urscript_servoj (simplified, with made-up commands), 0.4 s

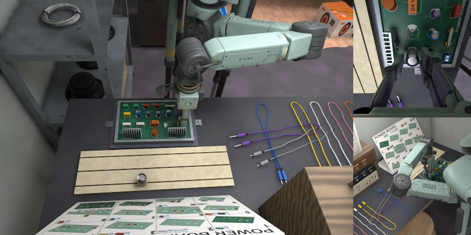R joints -66 107 74 126 66 92 12, 584 -11 63, -1 -1 -100, -97 -25 1, 31. Torso joints 567. Base. Camera 1051 11 694, -59 -5 -81, -18 98 6
servoj([-1.1489, 1.8702, 1.2906, 2.2059, 1.1528, 1.6068, 0.2148])
rq_move(189)
set_torso([0.567])
set_base([0.000, 0.000, 0.0000])

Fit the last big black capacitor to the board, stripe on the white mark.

servoj([-1.1316, 1.9048, 1.2375, 2.1410, 1.0965, 1.6530, 0.2361])
